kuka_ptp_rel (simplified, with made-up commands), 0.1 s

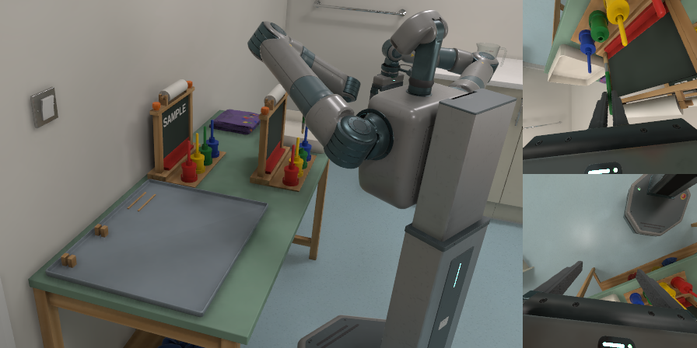R joints 106 75 -92 131 -78 97 -123, 423 -385 991, 1 0 -100, 0 100 0, 128. L joints 114 -3 -111 119 46 -85 122, 591 -139 1026, 84 -16 -52, 19 98 0, 10. Torso joints 648. Base. Camera -676 1199 1671, 66 -59 -46, -64 -76 6

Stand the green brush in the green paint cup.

R: PTP_REL {A1 0.08, A2 0.03, A3 0.05, A4 -0.01, A5 0.10, A6 0.08, A7 -0.02}
L: PTP_REL {A1 -0.79, A2 -0.58, A3 -1.30, A4 -0.23, A5 -1.25, A6 0.17, A7 0.77}
L: GRIP(6.0)
